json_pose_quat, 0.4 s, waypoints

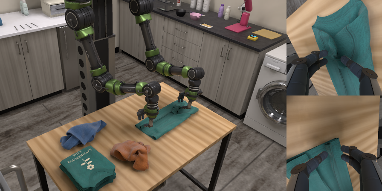R 510 -113 880, -45 1 -89, -88 15 44, 31, tips 0 -24 145, 12 24 147, -12 23 146. L 539 189 884, -47 1 -88, 83 -34 -44, 30, tips 0 24 146, 12 -24 147, -12 -23 147. Base. Camera 1355 -949 1851, -60 58 -56, 67 74 5
{"right": {"position": [0.510, -0.113, 0.880], "rotation": [0.170, 0.633, -0.739, -0.155], "gripper": 0.031, "thumb": [0.000, -0.024, 0.145], "index": [0.012, 0.024, 0.147], "middle": [-0.012, 0.023, 0.146]}, "left": {"position": [0.539, 0.189, 0.884], "rotation": [0.143, -0.795, -0.557, 0.194], "gripper": 0.030, "thumb": [0.000, 0.024, 0.146], "index": [0.012, -0.024, 0.147], "middle": [-0.012, -0.023, 0.147]}, "base": [0.000, 0.000, 0.000]}

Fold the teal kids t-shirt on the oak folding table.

{"right": {"position": [0.495, -0.158, 0.953], "rotation": [0.045, 0.549, -0.834, -0.030], "thumb": [0.000, -0.025, 0.146], "index": [0.012, 0.023, 0.147]}, "left": {"position": [0.553, 0.219, 0.953], "rotation": [0.037, -0.869, -0.490, 0.062], "middle": [-0.012, -0.024, 0.147]}}
